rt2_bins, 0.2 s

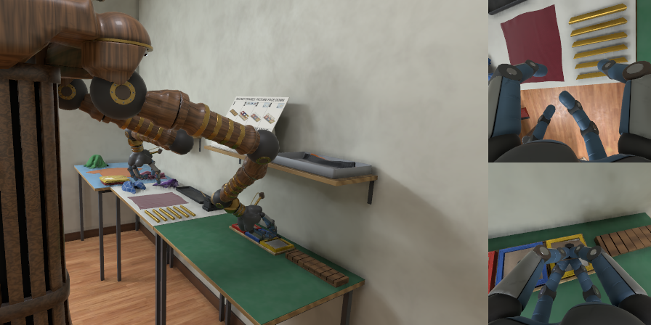R 807 -88 70, 73 -34 -59, -66 -55 -51, 4, tips 0 -12 178, 11 -1 178, -1 11 178, -12 0 178. L 543 629 195, 30 17 -94, 49 -87 0, 123, tips 0 83 179, 70 0 179, 0 -60 179, 13 0 156. Base. Camera -209 -1042 627, 65 74 -17, 76 -65 5

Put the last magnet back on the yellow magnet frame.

0 128 128 127 126 129 131 255 128 128 128 128 128 128 128 128 128 128 128 128 128 128 128 128 128 128 94 128 128 128 128 128 128 128 128 128 128 128 128 128 128 128
